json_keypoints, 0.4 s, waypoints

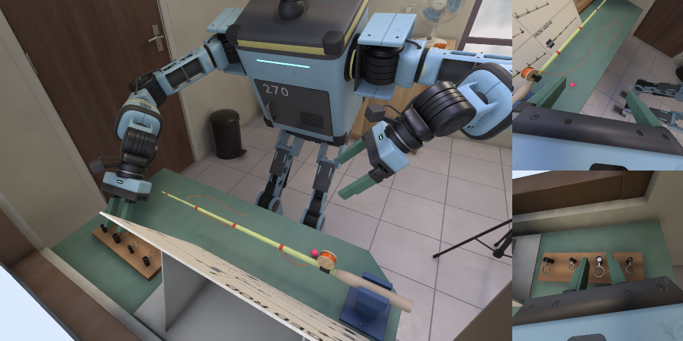R 703 -170 64, 69 11 -72, 16 -99 1, 32. L 402 281 189, 26 -62 -74, -93 -37 -1, 110. Base. Camera 875 386 562, -65 -46 -61, -54 84 -5
{"right": {"points": [620.0, -182.9, 150.2, 698.6, -144.7, 64.0, 707.0, -195.7, 64.6]}, "left": {"points": [371.5, 355.1, 278.1, 341.7, 256.7, 188.4, 462.5, 304.7, 189.8]}, "base": [0.0, 0.0, 0.000]}

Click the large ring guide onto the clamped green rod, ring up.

{"right": {"points": [634.3, -181.9, 121.5, 712.5, -143.2, 35.2, 721.2, -194.1, 35.7]}, "left": {"points": [371.7, 355.1, 277.9, 341.9, 256.7, 188.2, 462.7, 304.8, 189.5]}, "base": [0.1, -0.1, 0.000]}
